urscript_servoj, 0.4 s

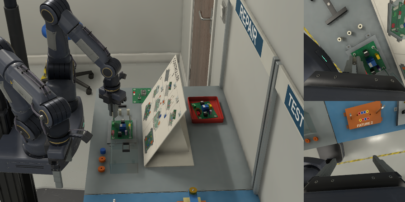R joints 30 -8 -13 96 -17 78 -41, 251 -497 1065, 0 0 -100, 0 -100 0, 110. L joints -78 39 -54 121 19 46 75, 319 37 908, 0 0 -100, 87 -49 0, 10. Torso joints 481. Base. Camera 596 -1494 2002, -6 83 -55, 100 7 0
servoj([0.5220, -0.1364, -0.2241, 1.6786, -0.2904, 1.3586, -0.7203]) # right
rq_move(0) # right
servoj([-1.3691, 0.6828, -0.9383, 2.1102, 0.3272, 0.7957, 1.3143]) # left
rq_move(231) # left
set_torso([0.481])
set_base([0.000, 0.000, 0.0000])

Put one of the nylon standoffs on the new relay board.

servoj([-1.3033, 0.7322, -0.8741, 2.1365, 0.3756, 0.7072, 1.2752]) # left
rq_move(255) # left
set_base([0.000, 0.000, -0.0004])
